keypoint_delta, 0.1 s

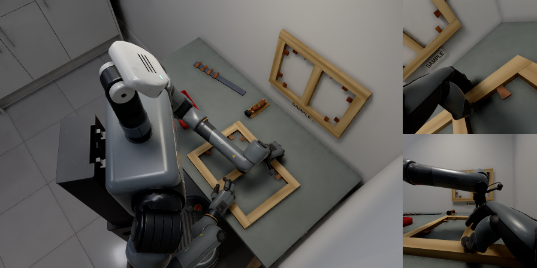R 28 1183 428, 2 57 82, 78 -52 34, 26, tips 17 25 124, 25 67 124, 6 68 124, -13 40 67. L 249 1204 540, -1 100 1, -81 0 -59, 29, tips 16 -26 123, 26 -71 125, 6 -71 125, -14 -42 57. Base. Camera 1226, -4 87 49, 100 5 0

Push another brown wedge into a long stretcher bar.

R500504501496504496506497501t494493500i500500500m500500500r500500500 L499500499510500507487501490t500493499i500505500m500505499r500500500 B500500500
